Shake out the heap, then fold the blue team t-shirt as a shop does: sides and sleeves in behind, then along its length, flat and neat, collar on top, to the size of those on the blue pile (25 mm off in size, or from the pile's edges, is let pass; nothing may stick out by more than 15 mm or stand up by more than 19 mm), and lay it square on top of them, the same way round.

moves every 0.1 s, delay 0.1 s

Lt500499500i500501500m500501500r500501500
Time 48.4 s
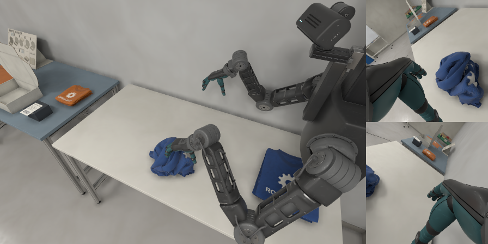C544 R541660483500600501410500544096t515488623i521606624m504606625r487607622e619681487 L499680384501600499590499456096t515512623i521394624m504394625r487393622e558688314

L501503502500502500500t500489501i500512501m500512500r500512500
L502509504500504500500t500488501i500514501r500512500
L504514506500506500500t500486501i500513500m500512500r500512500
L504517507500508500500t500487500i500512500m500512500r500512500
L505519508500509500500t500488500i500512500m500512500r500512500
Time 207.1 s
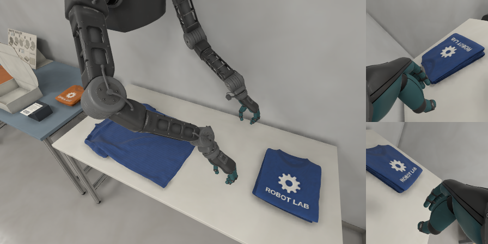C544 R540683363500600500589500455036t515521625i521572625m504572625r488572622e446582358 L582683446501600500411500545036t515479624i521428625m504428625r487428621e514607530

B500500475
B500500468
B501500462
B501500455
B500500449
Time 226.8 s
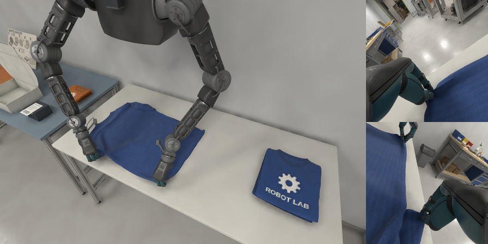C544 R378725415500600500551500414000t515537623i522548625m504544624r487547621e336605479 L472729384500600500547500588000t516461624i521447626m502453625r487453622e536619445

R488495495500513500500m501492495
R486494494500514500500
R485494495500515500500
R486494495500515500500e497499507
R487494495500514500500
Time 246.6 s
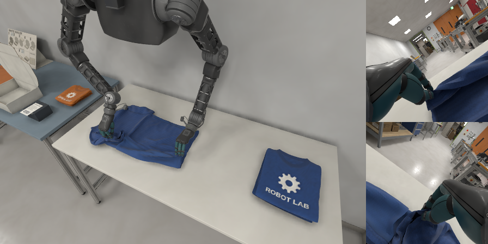C544 R393716447500600500460500408000t514542625i522553626m504551625r488547621e347613516 L493719422477586456540550577000t517460624i521447626m502453625r487453622e537607482

L500500500
hold
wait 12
R498494500 L499496497502500499500
R496488500500499500500 L497491494503500498500
R494485500500498500500 L496489492503500498500
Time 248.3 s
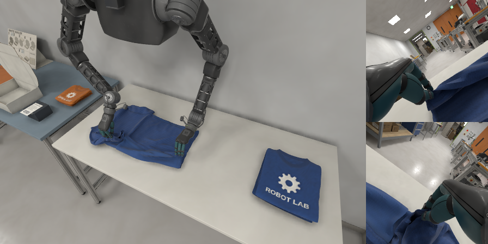C544 R393714447500600500460500408000t514542625i522552626m504551625r488547621e346613516 L492718421477587457541549577000t517460624i521447626m502453625r487453622e537606482

R493484500e486490502 L495488492503500498500
R493482499500498500500 L495487491504500498500
R492481499500498500500 L494487490505500498500
R491481498500498500500 L494487489505500498500
R490481496500498500500 L493487488504500497500
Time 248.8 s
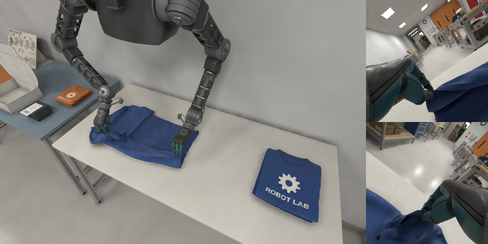C544 R389704447500600500464500407000t514542625i522552626m504551625r488547621e338606518 L489712416481592465542540581000t517460624i521447626m502454625r487453622e540601487

R489482494500497500500 L493487488505500497500
R488483493500497500500 L492488487506500497500
R486484490500496500500 L492490485507500496500
R485485488500496500500 L492492484507500496500
R484487486500496500500 L490493482507500496500
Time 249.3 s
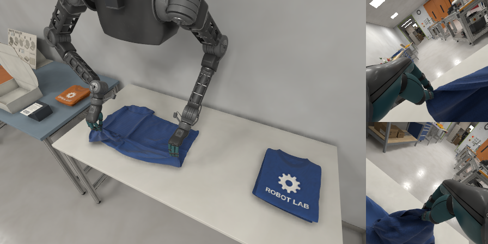C544 R383696443500600500469500405000t514542625i522552626m504551625r488547621e333601518 L486706410486596474544529585000t517460624i521447626m502454625r487453622e537600491

R483490484500496500500 L490495481507500496500
R482493481500496500500e488490489 L489498479507500496500
R482497480501496500500e489492487 L489501478506500497500
R482500479502496499500 L488504478506500497500
R483504479503496499500 L488506478506500496500
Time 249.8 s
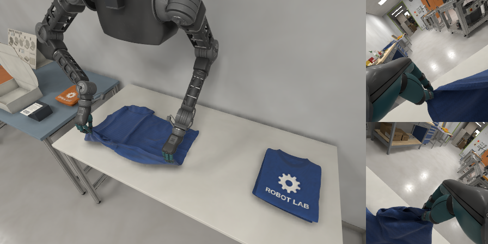C544 R374692433500600501476501403000t514542625i522552626m504551625r488547621e327596514 L480706399492599486546516587000t517460624i521447626m502454625r487453622e528606491

R483507478503496500500 L487509478506500496500e479519484
R485509479502496500500 L488511479506500497500e487518479
R488512481503496499500 L490512482506500497500e492516477
R489515483503496499500 L490514484505500497500e495514477
R490517483503496499500 L491515485505500497500e497513476
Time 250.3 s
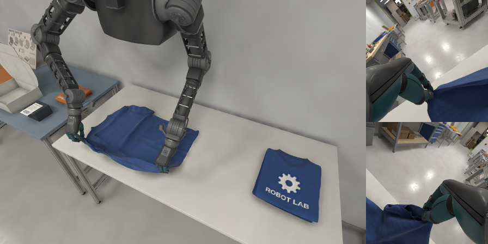C544 R365697422501600507483507402000t514542625i522552626m504551625r488547621e326597504 L474712388499600498547502588000t517460624i521447626m502454625r487453622e518617479

R491517484503497500500 L493515487505500498500e499512476
R492516485503497500500 L493515489504499498500e501510477
R493517487503497500500 L494515490503499498500e502508477
R493516489502497500500 L494514491503500498500e503507477
R495514490502498500500 L495511492503500499500e503506479
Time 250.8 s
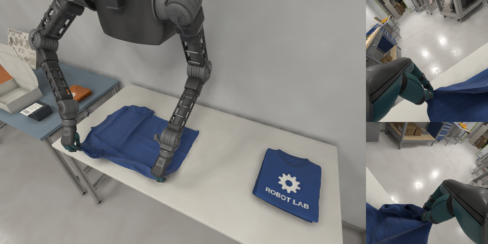C544 R361706414501599512489512401000t514542625i522552626m504551625r488547621e328600495 L471720383503600506546494589000t517460624i521447626m502454625r487453622e519622466

R497508494 L497507496502500499500
hold
hold
hold
hold
hold
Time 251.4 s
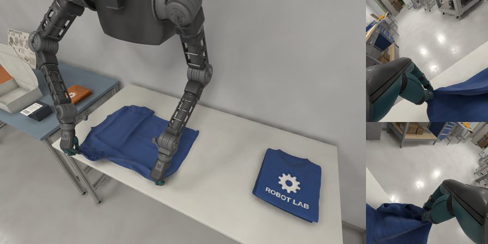C544 R360708413501599514490514401000t514542625i522552626m504551625r488547621e329600492 L470722382504600507546492588000t517460624i521447626m502454625r487453622e519623464

hold
hold
R498504497501499500500 L499501497501500500500
R497507494502499499500 L498503495502500500500e504502488
R495509490503499499500 L498504492502500499500e505503484
R494511489504499500500 L499505492502501498500e504503483
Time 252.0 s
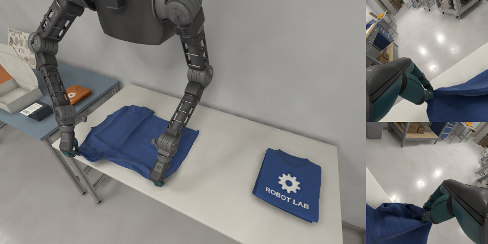C544 R359710412502599515491516402000t514542625i522552626m504551625r488547621e329601490 L470723380504600509546490588000t517460624i521447626m502454625r487453622e520623461

R494512489504499500500 L497506491503501499500e501503482
R494513488504499500500 L498506490503500499500e501503482
R494513488504498500500 L498506491502500499500e501502482
R494512488504498500500 L498506492502500499500e501502483
R494510491503499500500 L498505493502500499500e501501484
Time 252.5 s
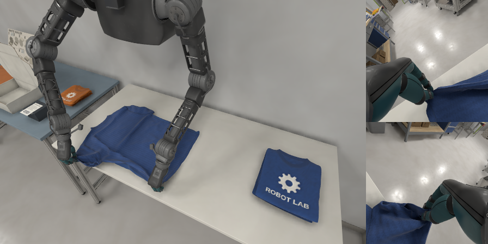C544 R356717406502597523493523403000t514542625i522552626m504551625r488547621e332602480 L469726376507599513546485587000t517460624i521447626m502454625r487453622e521624452

R496508493502500500500 L498504494502500499500e501501487
R498504496502500500500 L499502497e501500492
Le500500497
hold
hold
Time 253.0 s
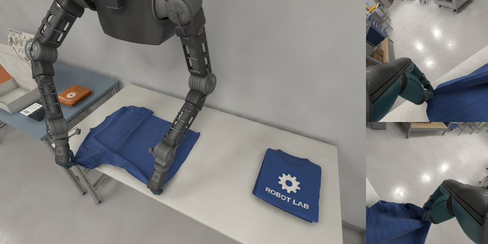C544 R355720403502596526494526404000t514542625i522552626m504551625r488547621e335602473 L469727374508598515546483587000t517460624i521447626m502454625r487453622e521625447

hold
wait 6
R501495504499501500500 L501498502499500500500
R504490509498502500500 L502495503498500501500
R505488513498502500500 L502494506
R506487512497502500500 L503494505498500501500
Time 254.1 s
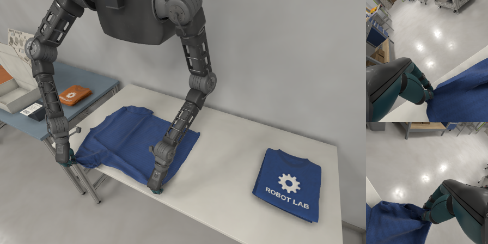C544 R356717405502597525492525403000t514542625i522552626m504551625r488547621e333601477 L469726375507599514546484587000t517460624i521447626m502454625r487453622e522624449

R506485512497502500500 L503493504497500501500
R506485514498503500500 L503493506497500501500
R507484515498503501500 L503493507498500501500
R507483516497503501500 L503492507498500502500
R508483517497503500500 L504492507497500502500
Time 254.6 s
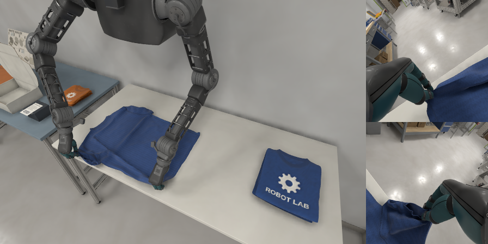C544 R359709413502598519487520403000t514542625i522552626m504551625r488547621e328599490 L470722378505599510546489588000t517460624i521447626m502454625r487453622e526622455

R508482518497504500500 L504492508497500501500
R509481518496504500500 L504491508497500501500
R510481521496504501500 L505491509497500502500
R511480522496504501500e494492523 L506490510496500503500
R511479523495505501500e495491523 L506490511495500503500
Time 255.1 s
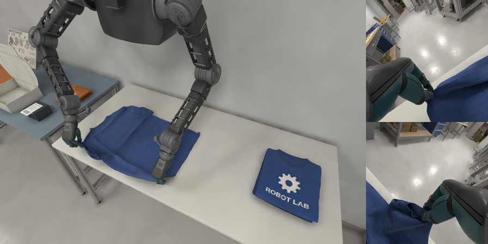C544 R364699423502599512480513403000t514542625i522552626m504551625r488547621e325596503 L472718382502600504547496588000t517460624i521447626m502454625r487453622e529619463

R511480525494505501500e497491525 L506490512494500503500
R512482526494506502500 L507491512494500502500
R513484526494506502500 L507492512495500502500
R513486526494506502500 L506493512495500503500
R513490527494506502500 L507495512494500503500
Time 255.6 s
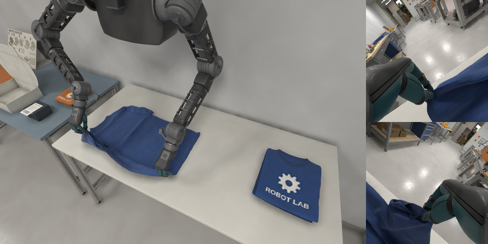C544 R370689436500600501471501404000t514542625i522553626m504551625r488547621e325592516 L475713388497600494547507588000t517460624i521447626m502454625r487453622e532615473

R514495528494506501500 L507496513494500503500
R514500528494506502500 L507499512494500503500
R514505528494507503500e510507511 L507501512494500503500
R515510527494508503500 L506503511494500503500
R514513526494508503500 L506504511494500503500
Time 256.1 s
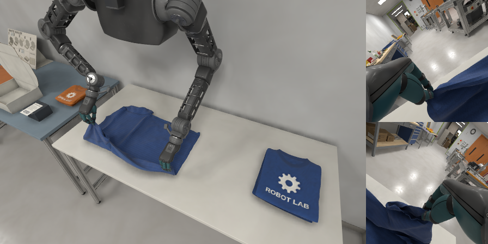C544 R377688450496599490460489409000t514543625i522552626m504551625r488547621e329595524 L479712394491598483546519587000t517460624i521447626m502454625r487453622e530611482

R513517525495507503500 L506506511494500503500
R513519525495507504500 L506507511494500503500
R513520523494507504500 L505508509494500503500
R512521522494507503500 L506509509495500503500
R511522520495507503500 L505509508495500503500
